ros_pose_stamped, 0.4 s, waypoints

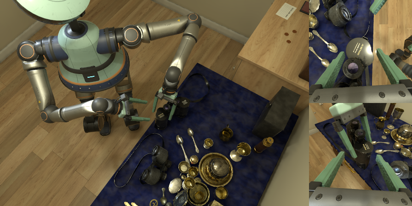R 362 241 180, 1 83 -55, 100 -2 0, 80. L 369 318 128, 39 -29 -87, -62 -79 -1, 80. Camera 831 223 1205, -44 6 -90, 17 98 -2
right_pose: {position: {x: 0.3622, y: 0.2406, z: 0.1796}, orientation: {x: -0.629, y: -0.616, z: -0.337, w: 0.334}}
right_gripper: {position: 0.0800}
left_pose: {position: {x: 0.3691, y: 0.3182, z: 0.1280}, orientation: {x: 0.915, y: -0.317, z: 0.239, w: 0.075}}
left_gripper: {position: 0.0800}

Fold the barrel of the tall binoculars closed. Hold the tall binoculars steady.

right_pose: {position: {x: 0.3618, y: 0.2405, z: 0.1800}, orientation: {x: -0.629, y: -0.616, z: -0.337, w: 0.334}}
left_pose: {position: {x: 0.3359, y: 0.3544, z: 0.1918}, orientation: {x: 0.915, y: -0.316, z: 0.240, w: 0.080}}
